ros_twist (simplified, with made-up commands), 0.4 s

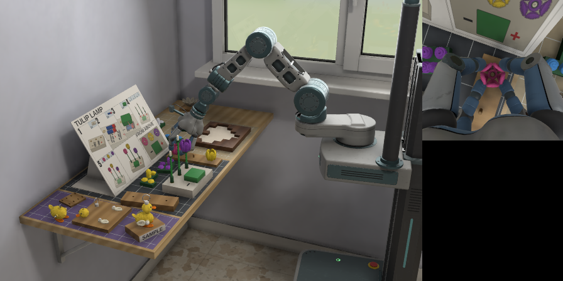R 737 52 45, 49 10 -86, -46 -81 -36, 38, tips 0 -28 159, 28 0 158, 0 29 159, -29 0 159. Base. Camera 56 1842 967, 26 -87 -42, -96 -28 -2

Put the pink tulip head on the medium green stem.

twist: {linear: {x: -0.001, y: 0.000, z: 0.008}, angular: {x: 0.00, y: 0.00, z: 0.00}}
gripper: {position: 0.022}
thumb: {thumb_x: 0.000, thumb_y: 0.001, thumb_z: -0.008}
index: {index_x: -0.012, index_y: 0.000, index_z: -0.012}
middle: {middle_x: 0.000, middle_y: -0.013, middle_z: -0.015}
ring: {ring_x: 0.014, ring_y: 0.000, ring_z: -0.013}
cmd_vel: {linear: {x: 0.000, y: 0.000}, angular: {z: 0.000}}
